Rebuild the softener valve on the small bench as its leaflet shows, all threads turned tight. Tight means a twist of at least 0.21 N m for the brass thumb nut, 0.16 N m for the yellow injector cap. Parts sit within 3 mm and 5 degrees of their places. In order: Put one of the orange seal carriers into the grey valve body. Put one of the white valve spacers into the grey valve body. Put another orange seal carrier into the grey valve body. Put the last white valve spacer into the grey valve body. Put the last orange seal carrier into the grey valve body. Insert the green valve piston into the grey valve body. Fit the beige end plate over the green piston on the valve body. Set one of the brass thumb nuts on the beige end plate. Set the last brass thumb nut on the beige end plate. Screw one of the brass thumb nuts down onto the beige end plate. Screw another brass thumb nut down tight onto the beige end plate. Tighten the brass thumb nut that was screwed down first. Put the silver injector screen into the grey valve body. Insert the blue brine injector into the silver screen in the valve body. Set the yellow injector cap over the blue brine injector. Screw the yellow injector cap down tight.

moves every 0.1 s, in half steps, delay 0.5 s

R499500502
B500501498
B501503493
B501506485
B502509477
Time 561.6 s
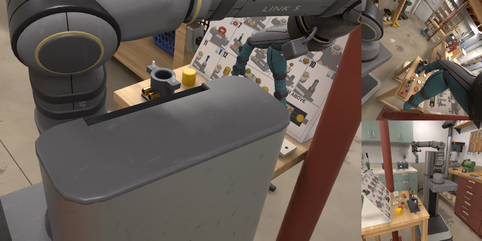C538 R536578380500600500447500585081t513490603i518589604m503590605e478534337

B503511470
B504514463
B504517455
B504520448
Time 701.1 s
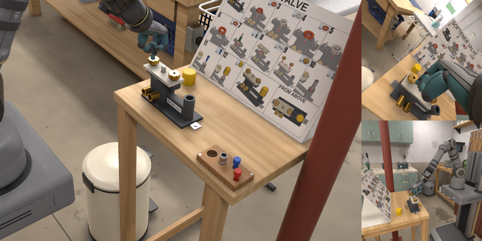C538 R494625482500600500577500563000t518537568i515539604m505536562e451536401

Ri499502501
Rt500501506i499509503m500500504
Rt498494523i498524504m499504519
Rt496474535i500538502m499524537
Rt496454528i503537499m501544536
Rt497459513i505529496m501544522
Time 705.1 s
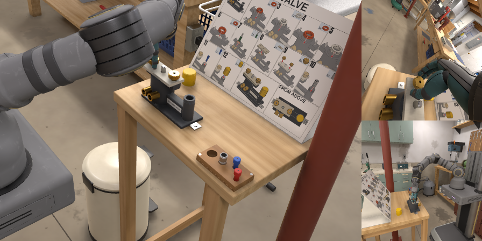C538 R494630485500600500488500599037t513515605i520564605m505564605e484566385

Rt500504500i500499500m500495500
Rt500507498i499497499m500497498
Rt501517495i499492498m500493497
Rt502526490i498487496m500488495
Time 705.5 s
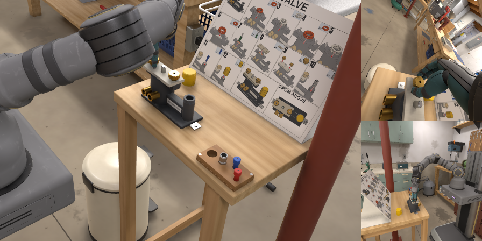C538 R494630485500600500488500599026t513520605i520558605m505558605e484566385

Rm500488495
R500500500t502526490i498486495m500487494
Rm499487495
hold
R500500500500506500500e499500497
R500500500500524500500
R500500500500542500500
R500500500500554500500
R502500501500558500500
R502500501500560500500
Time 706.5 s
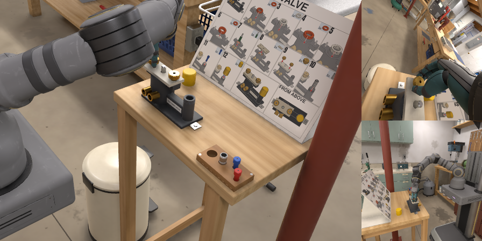C538 R494630485500600500488500599020t513523604i520555605m504555605e484566385

R502500501500560500500
R502500501500560500500
R503498499502560501500
R503498499502560501500e428460554
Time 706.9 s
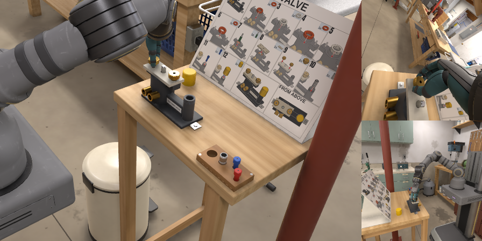C538 R494630485500600500511500599020t512523604i520555605m504555605e477555388

R503498499500560500500
R502498501500560500500
R502498501501560498500
R503498499501560498500
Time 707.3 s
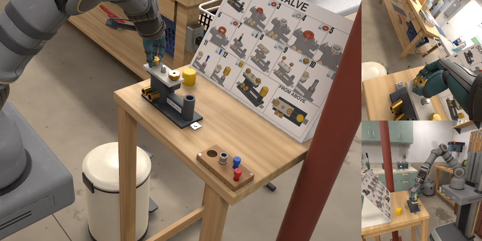C538 R494631485500600499544501590020t512523604i520555605m504555605e463542398

R503498499501560498500t506526490i498487496
R503498499500560500500
R503498499500560500500
R503498499500560500500t508526490
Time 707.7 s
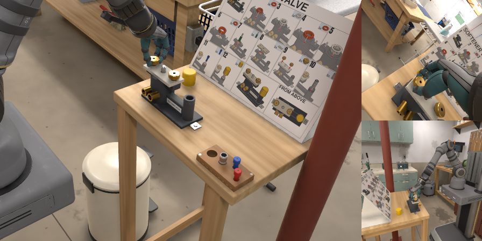C538 R494631485499600499572501569019t511523604i520555605m504555605e454539405

R503498499500560500500e507520531
R503498499500560500500
R501498498500556500500t510526490m500487494
R501498498500544500500
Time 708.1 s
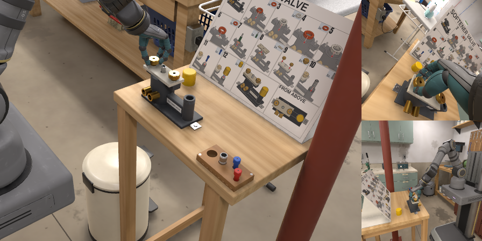C538 R494630485500600500590500544019t510523604i521554605m504555605e452539409

R502498496500532500500t512526489
R502498496500524500500
R502498496500520500500t513526489m500486494
R501498498500498500500
